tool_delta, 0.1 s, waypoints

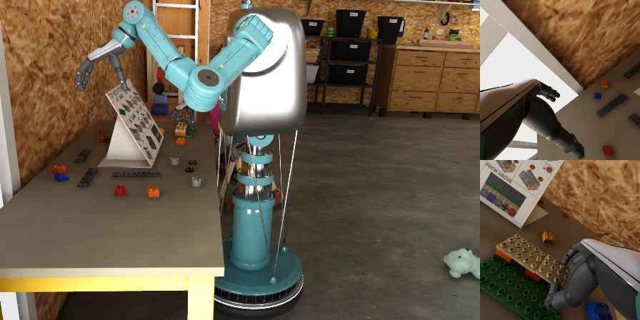R -262 474 1979, 0 99 -17, -100 -1 -5, 27, tips 16 18 106, 17 76 107, 6 45 63. L -382 182 1186, 0 100 0, 99 0 17, 96, tips 15 12 123, 21 -106 124, 4 -106 125. Base. Camera 1223, 1 31 95, 100 -5 0

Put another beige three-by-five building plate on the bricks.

R500500500500500500499t500500500i500500500m500500500 L500500500500500501500 B500500500
